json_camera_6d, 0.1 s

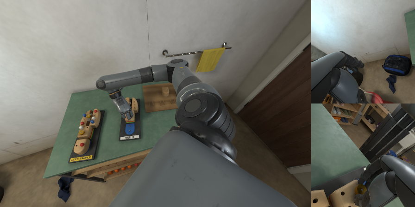R -170 69 647, 0 64 77, 59 62 -52, 20, tips 17 27 123, 25 64 124, 6 64 125, -13 40 67. L -559 332 78, 0 64 77, 79 47 -39, 96, tips 17 13 122, 29 -106 123, 6 -107 125, -18 -107 121. Base. Head -52 50. Camera 630, 0 -64 -77
{"right": {"position": [-0.170, 0.069, 0.647], "rotation": [0.809, -0.451, 0.376, 0.587, 0.622, -0.518], "gripper": 0.020, "thumb": [0.017, 0.027, 0.123], "index": [0.025, 0.064, 0.124], "middle": [0.006, 0.064, 0.125], "ring": [-0.013, 0.040, 0.067]}, "left": {"position": [-0.559, 0.332, 0.078], "rotation": [0.613, -0.606, 0.507, 0.790, 0.470, -0.394], "gripper": 0.096, "thumb": [0.017, 0.013, 0.122], "index": [0.029, -0.106, 0.123], "middle": [0.006, -0.107, 0.125], "ring": [-0.018, -0.107, 0.121]}, "base": [0.000, 0.000, 0.000], "head": [-0.911, 0.873]}

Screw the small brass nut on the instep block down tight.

{"right": {"position": [-0.170, 0.069, 0.647], "rotation": [0.819, -0.441, 0.367, 0.573, 0.629, -0.525], "gripper": 0.002, "thumb": [0.018, 0.045, 0.118], "index": [0.024, 0.054, 0.122], "middle": [0.006, 0.057, 0.122], "ring": [-0.013, 0.040, 0.064]}, "left": {"position": [-0.560, 0.332, 0.078], "rotation": [0.613, -0.606, 0.507, 0.790, 0.470, -0.394], "gripper": 0.096, "thumb": [0.017, 0.013, 0.122], "index": [0.029, -0.106, 0.123], "middle": [0.006, -0.107, 0.125], "ring": [-0.018, -0.107, 0.121]}, "base": [0.000, 0.000, 0.000], "head": [-0.911, 0.873]}
